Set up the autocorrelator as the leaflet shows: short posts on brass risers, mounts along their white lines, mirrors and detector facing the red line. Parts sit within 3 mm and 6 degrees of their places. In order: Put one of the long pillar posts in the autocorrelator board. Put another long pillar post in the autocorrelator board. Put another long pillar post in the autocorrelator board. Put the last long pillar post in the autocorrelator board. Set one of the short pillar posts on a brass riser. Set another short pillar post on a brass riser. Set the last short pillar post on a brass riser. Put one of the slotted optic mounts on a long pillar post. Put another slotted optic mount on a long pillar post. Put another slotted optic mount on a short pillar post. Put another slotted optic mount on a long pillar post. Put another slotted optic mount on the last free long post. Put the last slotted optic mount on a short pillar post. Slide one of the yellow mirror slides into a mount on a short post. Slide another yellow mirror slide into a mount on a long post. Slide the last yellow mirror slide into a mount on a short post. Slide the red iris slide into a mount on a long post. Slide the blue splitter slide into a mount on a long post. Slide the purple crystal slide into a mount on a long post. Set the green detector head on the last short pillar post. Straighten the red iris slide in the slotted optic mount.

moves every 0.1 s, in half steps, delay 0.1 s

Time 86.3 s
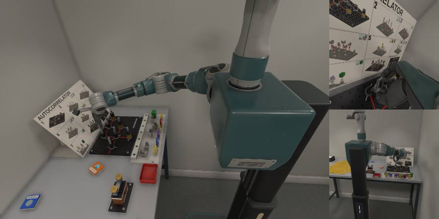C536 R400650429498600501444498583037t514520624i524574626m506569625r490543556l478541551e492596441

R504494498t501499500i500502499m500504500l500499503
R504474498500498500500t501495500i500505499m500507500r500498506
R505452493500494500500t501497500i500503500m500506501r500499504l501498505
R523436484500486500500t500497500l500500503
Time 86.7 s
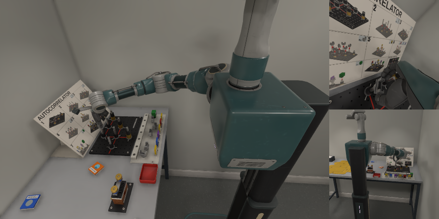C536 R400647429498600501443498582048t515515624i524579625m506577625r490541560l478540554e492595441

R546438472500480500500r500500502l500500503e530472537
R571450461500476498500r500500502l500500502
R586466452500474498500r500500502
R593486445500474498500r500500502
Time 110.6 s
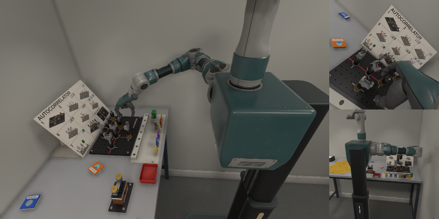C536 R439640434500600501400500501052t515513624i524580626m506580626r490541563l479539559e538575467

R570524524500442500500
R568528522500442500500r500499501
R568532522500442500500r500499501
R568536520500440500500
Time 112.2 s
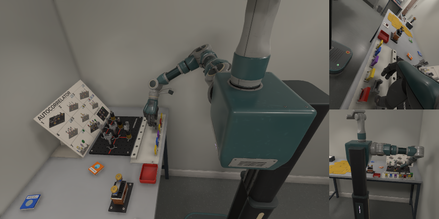C536 R475663447500600500472500404052t515513624i524580626m506580626r490540566l479539560e548572468

R502512498
R502524496t500503500i500497500m500497500
R502526496498502498500t500505500i500495500m500495500
R500520498t500505500i500495500m500495500
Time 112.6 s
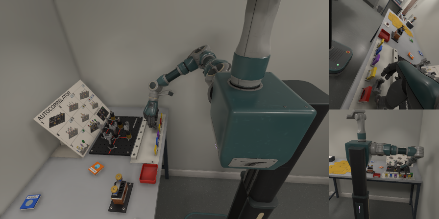C536 R475667446500600500472500404049t515514624i524579626m506578626r490540566l479539560e547573468

R502512498500500500500t500504500i500495500m500495500
Rt500504500i500494500m500494500
Rt500504500i500494500m500494500
Rt500504500i500494500m500494500
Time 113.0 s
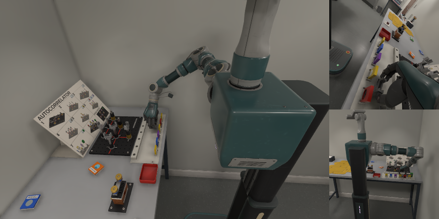C536 R475669446501600499471499404039t515519624i524573626m506572626r490540566l479539560e545575468

Rt500502499i499498499m500499499
Rt501507499i499497499m500499499r500500499l500500499
Rt501511498i499495499m500498499r500500497l501500497
Rt501512498i499494499m500496499
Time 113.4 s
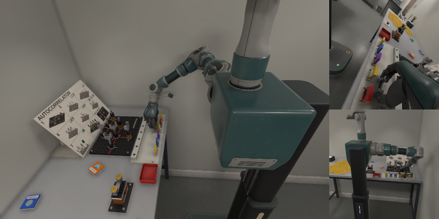C536 R475669446501600499471499404035t515520624i524571625m506569625r490540565l479539559e546575468

Rt501512498i499492499m500495499r500500497l501501497
R500494498500502500500i499490498r500500497l501500497
R496474498500510500500t502511498i499489498r500500497l500500498
R488452499500520500500r500500497l500500498
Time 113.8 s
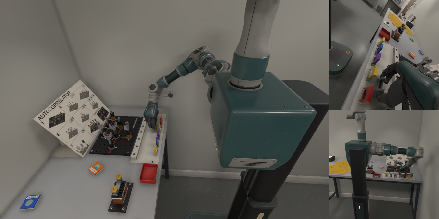C536 R475668447501600499470499405031t514523624i524572626m506565624r490540561l479539555e546575468

R466438499500532500500
R442436501500540500500m500501500r500501497l500501498
R420440501500546500500t502509499i498490498l500501498
R408446503502546500500t502507499i498491498m500502501
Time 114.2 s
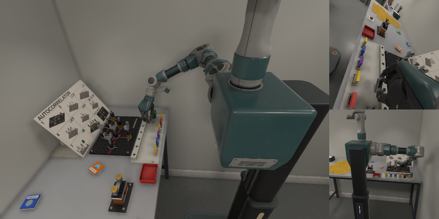C536 R466656447501600499448500415031t514522624i525572626m506565624r491540558l479540553e548572468

R402452501502546500500t502504499i498492498m500503501r499502500l500501499e460510500
R398458502500544502500t503506499l500501500e449510497
R398462502500544502500t502508499m501500500e439512494
R398468504500544500500t502510499e433514490
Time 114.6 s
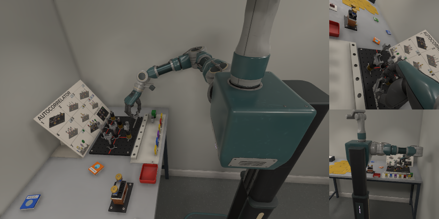C536 R447648448501600500426500433033t515521624i524571626m506567625r490542557l478541552e540574468

R396472502500546502500t502511498i499492498m500498499r500501499e428512487
R396476502502546502500t502512497i499491498l500500499e426506483
R396482502502546500500i499490498m500498499
R398486502502548500500r500500499
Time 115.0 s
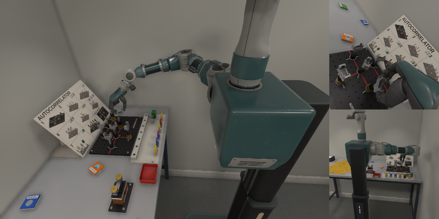C536 R422642449501600500407501463032t515522624i524572626m506566624r490543557l478541551e526576465

R408498501500548502500m500499500
R424508501500548502500
R450522501502542502500
R474530498502532502500
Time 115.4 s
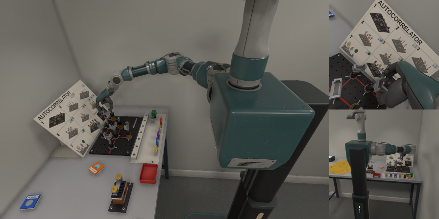C536 R403642450501600499400501497031t515522624i524572626m506565624r490543556l478541551e510577459

R492524499502518500500
R500510498500506500500
hold
R504498498
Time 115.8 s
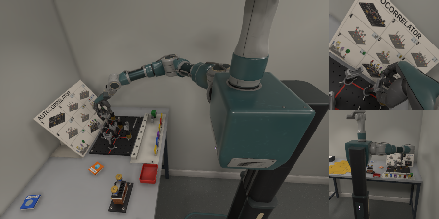C536 R401646450501600500400501508031t515522624i524572626m506565624r490543556l478541551e506578456

hold
hold
R506498497
hold
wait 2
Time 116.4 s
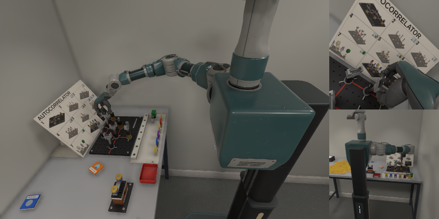C536 R401646450500600500400500508031t515522624i524572626m506565624r490543556l478541551e506578457

R502498496500502500500
R504500498500506502500
R504500498498510502500i498489498m500501501
R506502499498512504500
R504502500498512504500
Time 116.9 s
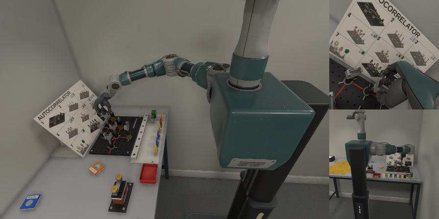C536 R402646450500600500401500510031t515522624i524572626m506565624r490543556l478541551e507579457

R504504498498508502500
R502506498
R502508498
R502506498e494498497
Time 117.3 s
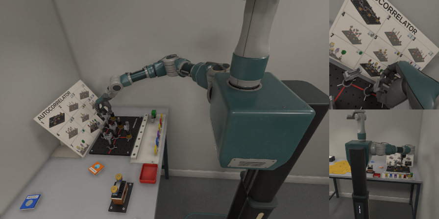C536 R402648451498600498402498517032t515522624i524572626m506566625r490543556l478541551e507579457

R504506496
R504506496
R504508496
R502506498
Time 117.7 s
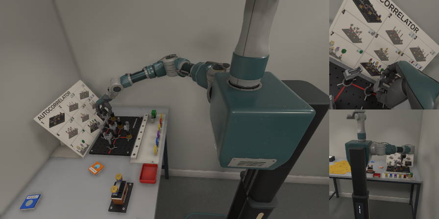C536 R402650451498600498402498517032t515523624i524572626m506566625r490543556l478541551e507579457

hold
hold
Rt501510499m500499500
hold
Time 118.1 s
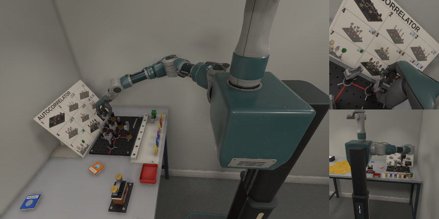C536 R402650451498600498402498517032t515523624i524572626m506566625r490543556l478541551e507579457

Rt501508499i499491498
Rt501503499i500497499m500501500
R502500498500502500500t501500499i500501500
Rt501499499i500502500m500502500
Rt500498500i500502500m500503500
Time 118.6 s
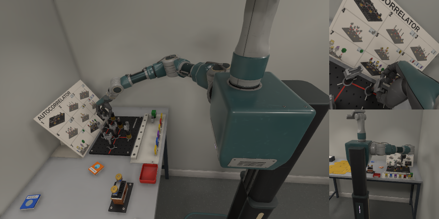C536 R402650451498600498402498518033t515521624i524573626m506566625r490543556l478541551e507579457

Rt500498500i500502500m500503500
Rt500495501i500505500m500507500r500499501l500499501
Ri500504500m500509500r500498504l501498503
R504494496t500498501i500502500l501498505
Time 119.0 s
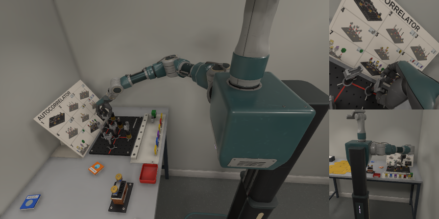C536 R402651451498600498402498518040t515519624i524576626m506571625r490543556l478541551e507579457

R506472497500498500500r500499507
R510450499500496500500
R534438503500494500500r500500504l500500502
R563444508502494500500t500504500i500496500m500497500r500500503l500500504
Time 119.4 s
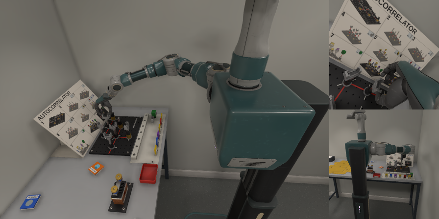C536 R402646451498600498401498517047t515516625i524578626m506578625r490540564l479539556e508578458

R588462514502494500500t500506500i500494500m500495500
R602484515500492498500i500494500
R608504516500492498500t500503499i499497499m500499499
R608516516500492498500t501508498i499496499m500496499r500500498l501500498
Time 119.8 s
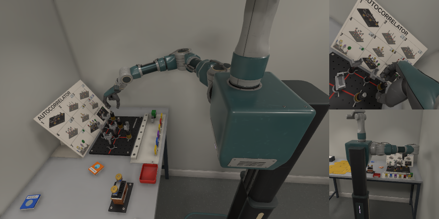C536 R419638454498600499401498512037t515521625i524573626m506573625r490540566l478539560e525574465

R606526516502494498500t500500499i500499500m500498500r500500499l501500500
R604532516500494498500t500498501
R604538514500494498500i500501500r500500501l500500501
R602542515500492498500
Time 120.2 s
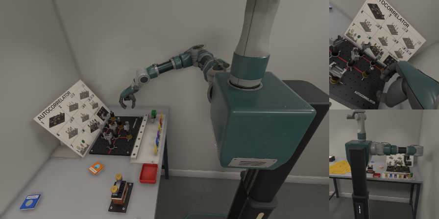C536 R441642458499600499400499507032t515524624i524571625m506571625r490540565l479539559e544571468

R596548515502492498500
R590552514502494498500
R577554511500494498500
R563552508500494498500e530498497
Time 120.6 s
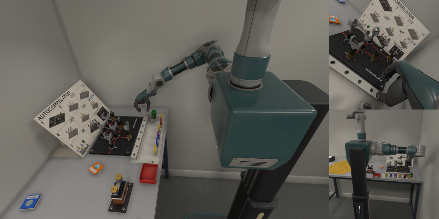C536 R461652461500600500400500502034t515522625i523571625m506571625r490540566l479539560e559567467

R543548504e514506501
R526542500500496500500
R512526497
hold
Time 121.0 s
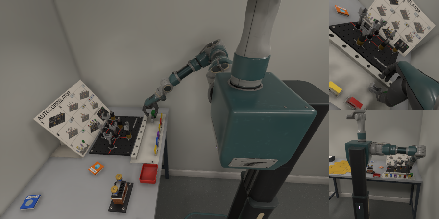C536 R471662463500600500400500499034t515522625i523571625m506571625r490540566l479539560e562567467

hold
hold
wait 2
R500498496
hold
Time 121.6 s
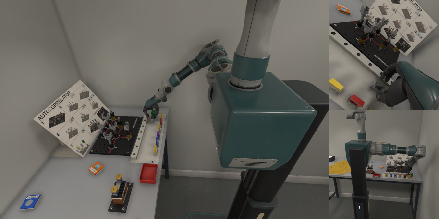C536 R471664463501600500400501498034t515522625i523571625m506571625r490540566l479539560e562567467

hold
hold
R501514494
R501526494
R502534496
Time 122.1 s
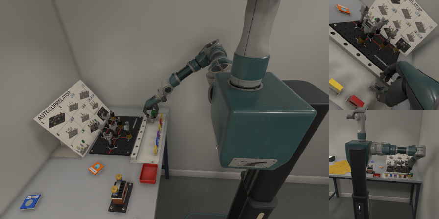C536 R471664463501600500400501498034t515522625i523571625m506571625r490540566l479539560e561567467

R500532496t500505499i500498500m500498500
R502526496t500507499i500496500m500496500
R501520494m500496500
Rt500504500i500496500m501496500
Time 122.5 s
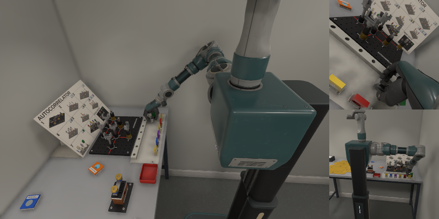C536 R471671463501600499400501498028t515526624i523569625m506569625r490540566l479539560e557569468

Rt500503500i500496500m501496500
R504502496t500503500i500496500m500496500
Rt500501500i500496500m500496500
Rt500502500i500499500m499500500
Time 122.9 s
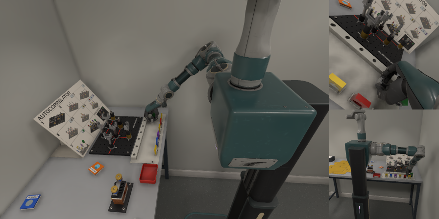C536 R471673463500600500400500498020t515530624i523565625m507565625r490540566l479539560e556569468

Rt500507498i500499499m500499499r500500498l500500498
Rt501512497i499497499m500497499r500500497l501500497
R502496496502498500500m500496499r500500497
R497478494502490500500i499494498m500495498r500500497l501501497
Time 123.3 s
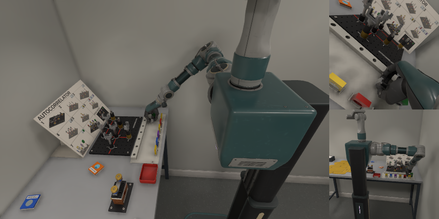C536 R471673463501600500400501498018t515531624i523564625m506564625r490540564l479539558e556569468

R491458493500480500500m500494497r500500497
R479446490500468500500r500500497l500500498
R464442485500458500500i500494499m499494498r500500497l500500498
R448442479500452500500
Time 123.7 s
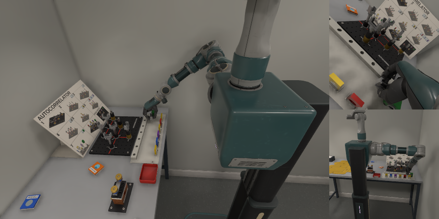C536 R470667463501600500401501489018t515531624i523564625m507564625r490540561l479540555e558568468

R427444473500442500500t501511497m500495499r500501497l500501498
R411446470500436500500
R401450467500432500500
R401458467500432500500r499501499l500501499e374520486
